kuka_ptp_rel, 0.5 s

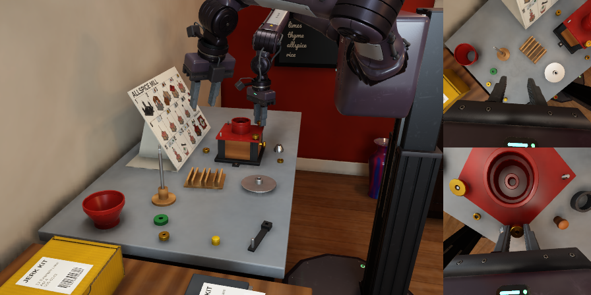R joints 114 34 -119 124 -67 9 -47, 377 -121 113, -1 0 -100, 69 -73 0, 25. L joints 152 63 -133 111 -76 27 -92, 478 295 303, 24 -19 -95, -73 -68 -5, 40. Torso joints 704. Base. Camera 252 1127 553, 19 -90 -40, -98 -21 -1

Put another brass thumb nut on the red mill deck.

R: PTP_REL {A1 -0.44, A2 -0.07, A3 -0.14, A4 -0.06, A5 0.21, A6 -0.66, A7 5.72}
R: GRIP(0.0)
L: PTP_REL {A1 0.01, A2 -0.24, A3 0.09, A4 -0.20, A5 -0.05, A6 0.19, A7 0.01}
SET_torso({t1 -1.4})
